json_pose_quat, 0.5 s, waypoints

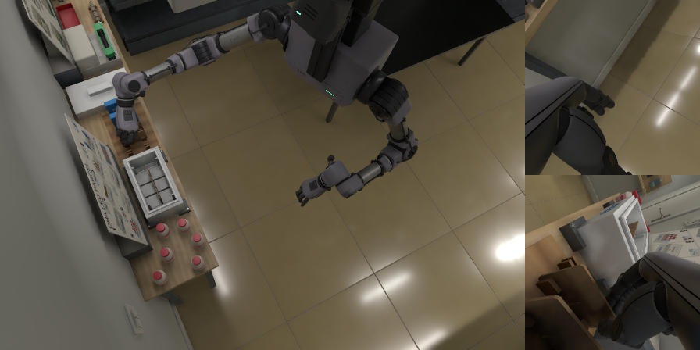R 581 -501 934, 48 -14 -86, 37 93 6, 13, tips 15 32 124, 22 61 126, 5 61 125, -11 40 66, -27 37 59. L 241 204 872, -22 25 -94, -67 66 33, 96, tips 15 12 123, 26 -105 124, 5 -106 125, -16 -106 122, -40 -102 103. Base. Camera 856 296 2369, -33 -18 -93, -63 77 7
{"right": {"position": [0.581, -0.501, 0.934], "rotation": [0.260, 0.188, 0.947, -0.022], "gripper": 0.013, "thumb": [0.015, 0.032, 0.124], "index": [0.022, 0.061, 0.126], "middle": [0.005, 0.061, 0.125], "ring": [-0.011, 0.040, 0.066], "little": [-0.027, 0.037, 0.059]}, "left": {"position": [0.241, 0.204, 0.872], "rotation": [0.052, 0.379, -0.910, -0.159], "gripper": 0.096, "thumb": [0.015, 0.012, 0.123], "index": [0.026, -0.105, 0.124], "middle": [0.005, -0.106, 0.125], "ring": [-0.016, -0.106, 0.122], "little": [-0.040, -0.102, 0.103]}, "base": [0.000, 0.000, 0.000]}

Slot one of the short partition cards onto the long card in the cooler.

{"right": {"rotation": [0.263, 0.189, 0.946, -0.020], "gripper": 0.003, "thumb": [0.015, 0.037, 0.124], "index": [0.021, 0.055, 0.126], "middle": [0.005, 0.057, 0.126], "ring": [-0.012, 0.041, 0.065]}, "left": {"position": [0.241, 0.205, 0.872]}}
